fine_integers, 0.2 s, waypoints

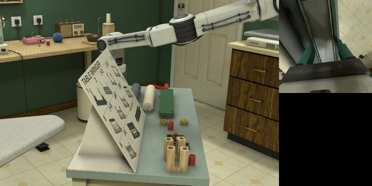R 934 207 29, 0 0 -100, 89 46 0, 67. Base. Camera 76 1376 517, 50 -80 -32, -84 -53 2
93431,20653,2905,16270,26868,21,6703,0,0,0

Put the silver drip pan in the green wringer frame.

93253,20580,2657,16276,26874,9,6766,-6,-11,-5
